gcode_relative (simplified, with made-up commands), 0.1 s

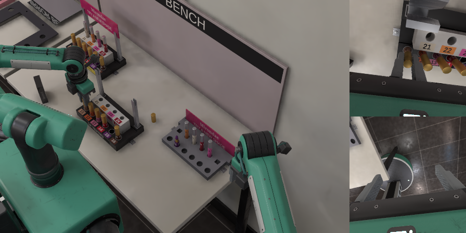R 460 -294 282, 0 0 -100, 0 -100 0, 110. L 364 434 76, 0 0 -100, 7 -100 0, 16. Camera -82 -697 1434, 38 50 -78, 78 -63 -3

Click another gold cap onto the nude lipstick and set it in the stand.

T2 G91 G1 X0.0 Y0.0 Z0.0 A0.0 B0.0 C0.0 S27.0
